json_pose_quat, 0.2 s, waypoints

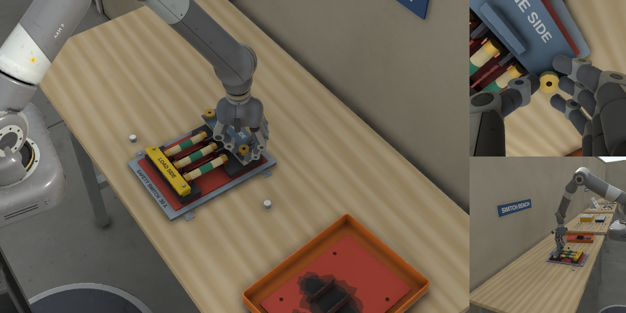R 606 10 954, 3 -1 -100, 86 -50 3, 24, tips 0 -23 176, 30 15 177, 0 24 179, -30 15 177. Base. Camera 135 -1093 2293, 25 61 -75, 91 -42 -4
{"arm": {"position": [0.606, 0.010, 0.954], "rotation": [0.012, 0.867, 0.498, 0.008], "gripper": 0.024, "thumb": [0.000, -0.023, 0.176], "index": [0.030, 0.015, 0.177], "middle": [0.000, 0.024, 0.179], "ring": [-0.030, 0.015, 0.177]}, "base": [0.000, 0.000, 0.000]}

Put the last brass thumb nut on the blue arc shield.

{"arm": {"position": [0.607, 0.010, 0.953], "rotation": [0.013, 0.965, 0.261, 0.003], "gripper": 0.010, "thumb": [0.000, -0.015, 0.174], "index": [0.030, 0.016, 0.177], "middle": [0.000, 0.012, 0.175]}}
